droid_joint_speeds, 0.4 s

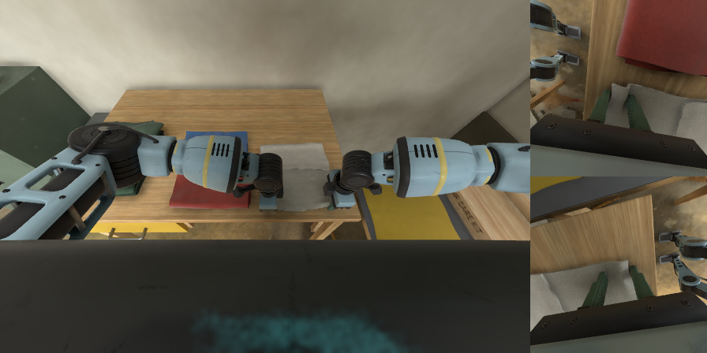R joints 104 46 -116 114 67 -63 -16, 415 -223 794, 7 0 -100, -100 -2 -7, 41. L joints 96 11 -106 97 69 -74 2, 407 -7 794, 7 0 -100, 100 0 7, 31. Torso joints 451. Base. Head 0 57. Camera 155 0 1352, 54 0 -84, 0 -100 0

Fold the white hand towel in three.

[0.01, 0.00, 0.00, 0.01, 0.00, -0.01, 0.00, 0.72, 0.01, 0.00, 0.00, 0.02, 0.00, -0.01, 0.01, 0.68, 0.000, 0.000, 0.000, 0.000, 0.00, 0.00]
